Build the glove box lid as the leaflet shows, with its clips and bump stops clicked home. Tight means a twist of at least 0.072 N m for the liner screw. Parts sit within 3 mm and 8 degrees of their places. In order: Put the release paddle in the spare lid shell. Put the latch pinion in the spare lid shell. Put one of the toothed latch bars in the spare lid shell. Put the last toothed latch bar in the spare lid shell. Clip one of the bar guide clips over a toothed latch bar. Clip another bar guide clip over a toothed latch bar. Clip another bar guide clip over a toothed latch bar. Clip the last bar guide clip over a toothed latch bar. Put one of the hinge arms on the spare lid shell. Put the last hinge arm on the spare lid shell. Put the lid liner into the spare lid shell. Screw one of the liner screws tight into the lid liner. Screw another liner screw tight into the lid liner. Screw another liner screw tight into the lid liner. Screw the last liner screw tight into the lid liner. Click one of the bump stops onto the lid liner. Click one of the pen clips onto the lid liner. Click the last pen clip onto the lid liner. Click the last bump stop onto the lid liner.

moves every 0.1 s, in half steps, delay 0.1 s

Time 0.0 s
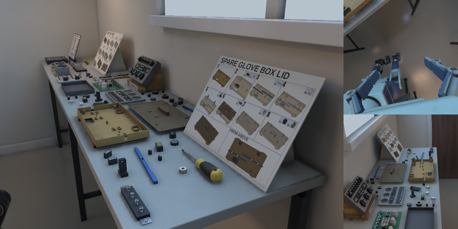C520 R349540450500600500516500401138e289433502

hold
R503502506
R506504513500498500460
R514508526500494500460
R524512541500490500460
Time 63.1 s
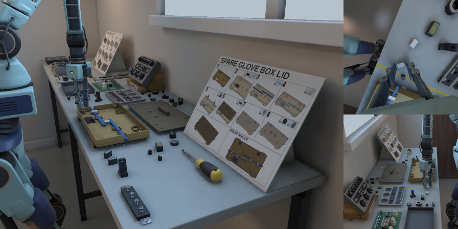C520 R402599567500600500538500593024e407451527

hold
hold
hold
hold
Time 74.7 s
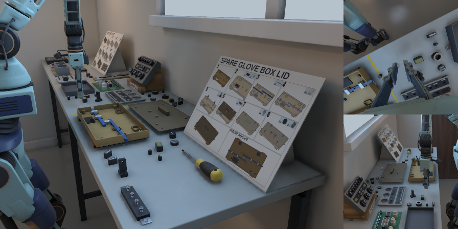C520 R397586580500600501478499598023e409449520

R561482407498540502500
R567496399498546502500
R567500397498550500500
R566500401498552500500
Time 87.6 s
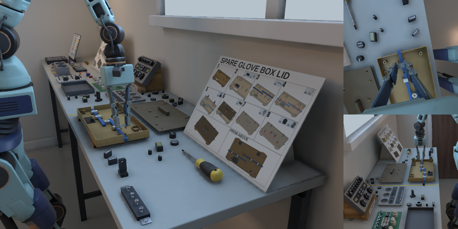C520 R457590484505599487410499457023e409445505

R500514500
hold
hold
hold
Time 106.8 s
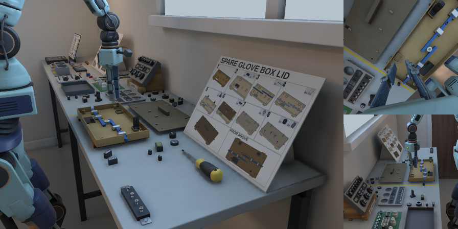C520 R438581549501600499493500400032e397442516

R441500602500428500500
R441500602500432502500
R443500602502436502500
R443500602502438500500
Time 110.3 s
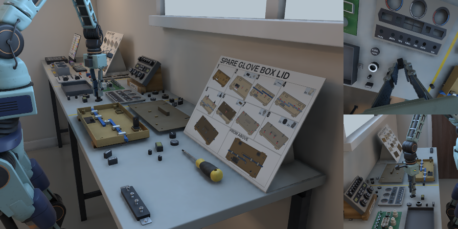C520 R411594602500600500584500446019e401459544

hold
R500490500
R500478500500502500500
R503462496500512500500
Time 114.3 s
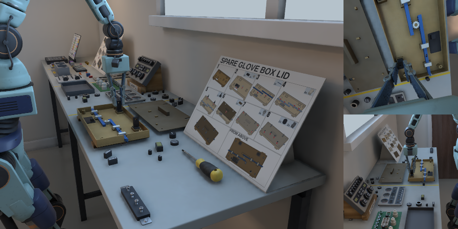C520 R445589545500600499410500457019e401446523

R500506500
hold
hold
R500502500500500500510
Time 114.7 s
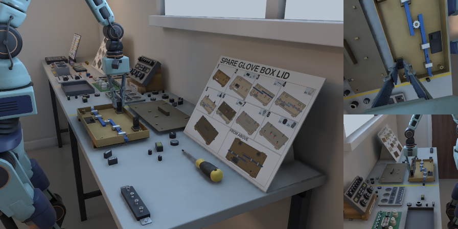C520 R445590545500600499410500457019e402447523

R500502500500500500509
hold
R500500500
hold
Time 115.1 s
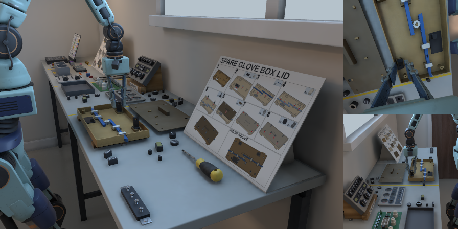C520 R445590545500600499410500457028e402447524

hold
R500490500
R502478500
R510464500
R526458500
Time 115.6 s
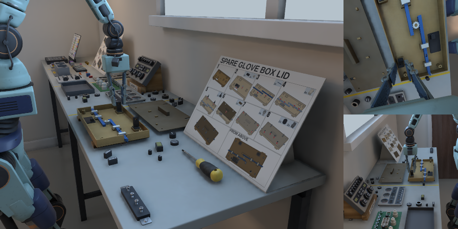C520 R445586545500600499410500457028e399445522

R563466500
R596484497500498500497e547522495
R616496496
R622500497
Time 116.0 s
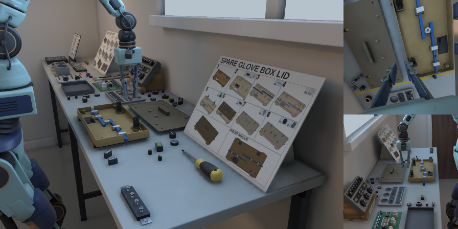C520 R464581544500600499410500456025e407448520

R618504499502500500500
R608512499
R582524497
R553534498
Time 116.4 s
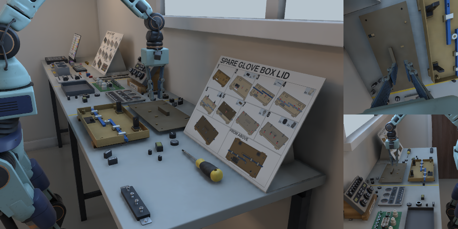C520 R487584543499600500410499456025e422460522

R524532502
R508524501
R500512500
hold
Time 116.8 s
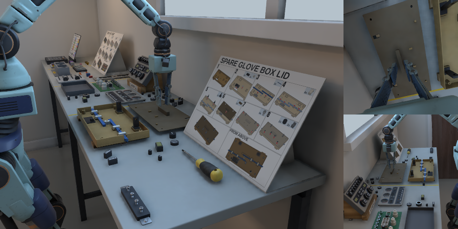C520 R490589544500600500410500456025e425464523

hold
hold
hold
R500504500
R500510498
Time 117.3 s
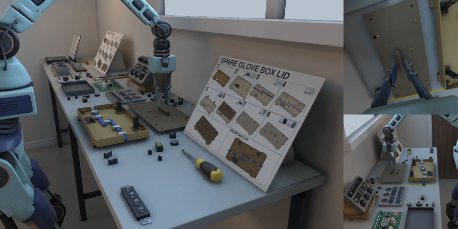C520 R490589544500600500410500456025e425464523

R502516498
R503522496
R503524496
R502524498
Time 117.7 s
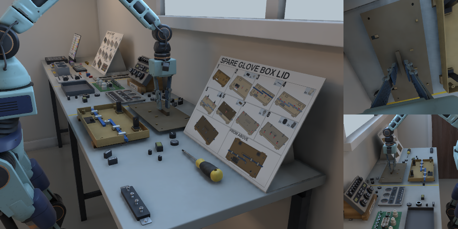C520 R491594543500600500410500456025e427466524

R502518500
R500512500
hold
hold
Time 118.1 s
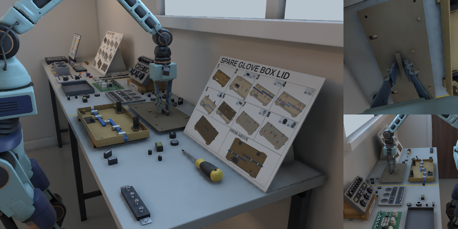C520 R491597543500600500410500456025e429467524

hold
R500500500500500500475
hold
hold
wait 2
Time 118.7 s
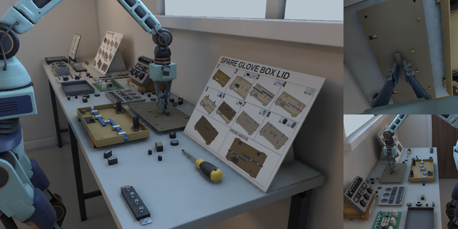C520 R491597543500600500410500456014e428467524

hold
hold
hold
R500490500
R500478500
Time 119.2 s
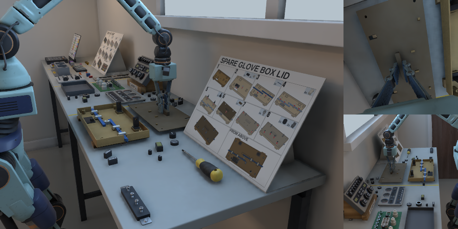C520 R491597543500600500410500456013e428467524

R500458500
R494442497
R472436483
R445444467
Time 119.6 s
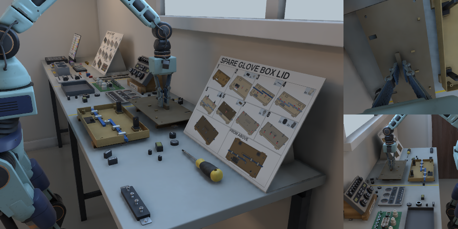C520 R490587542500600500410500456013e422460522

R419462451500500498500
R402484440
R395496435500500500500
R397498433
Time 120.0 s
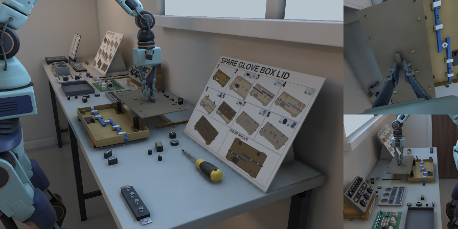C520 R471580531502600501410502456013e408446513

R403500438500500502500
R410500443
R424500454
R443502465500500500500
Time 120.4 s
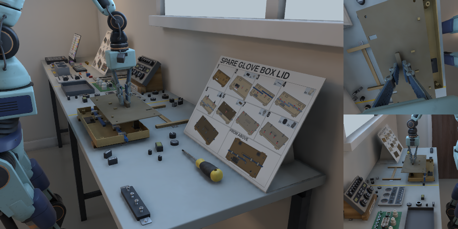C520 R450580518503600501410503456013e396439506

R465506478
R483508489
R494506497
hold
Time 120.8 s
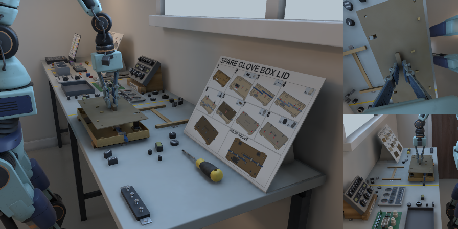C520 R443582514503600502410503456013e394438504

R500498500
hold
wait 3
R500502502
R498506502
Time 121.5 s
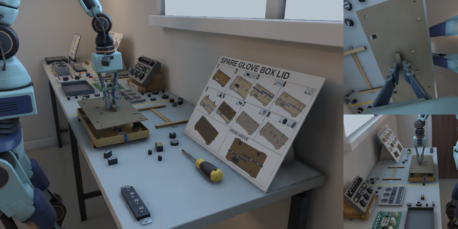C520 R443582514503600502410503456013e394438504

R498510502
R500510502
R500510500
R500510500
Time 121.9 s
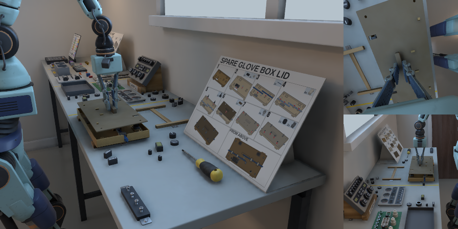C520 R443584515503600502410503456013e396439505

R500510500
R500510500
R500510500
R502510500
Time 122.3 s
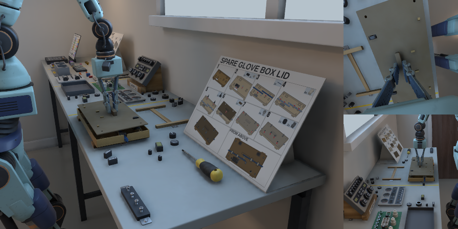C520 R443587515503600502410503456013e399440506

R502508498
R500508498
R498508500
R500506500
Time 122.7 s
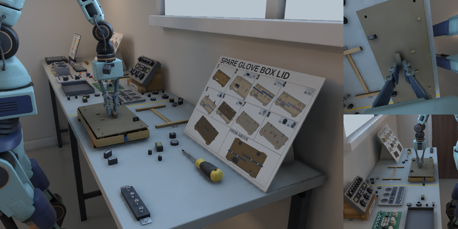C520 R443589514503600502410503456013e401441507

R500504500
R498504500
R498504500
R498504500
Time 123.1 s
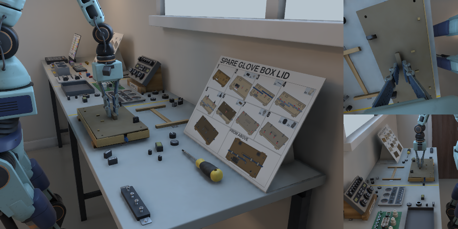C520 R443590514503600501410503456013e402442508

R498504500502502502500
R500506500501502504500
R502506502501500504500
R500498500500500500500
